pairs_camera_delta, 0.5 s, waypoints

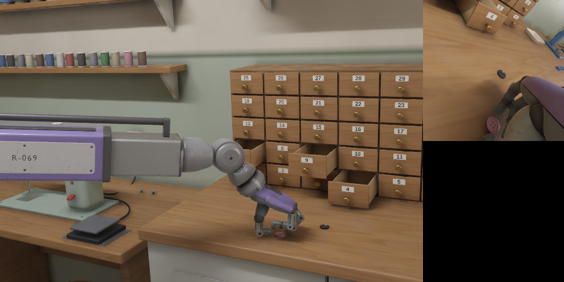R 152 214 1150, 6 97 22, 99 -8 9, 14, tips 17 24 103, 17 71 105, 6 36 87, -9 32 79, -18 32 70. Camera 474, -5 -97 -23

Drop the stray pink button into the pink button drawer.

position x=+0 y=+2 z=+0 grip=-1 thumb thumb_x=+0 thumb_y=+1 thumb_z=+1 index index_x=+0 index_y=-1 index_z=+0 middle middle_x=+0 middle_y=+0 middle_z=+1 ring ring_x=+0 ring_y=+0 ring_z=-1 little little_x=+0 little_y=+0 little_z=+1
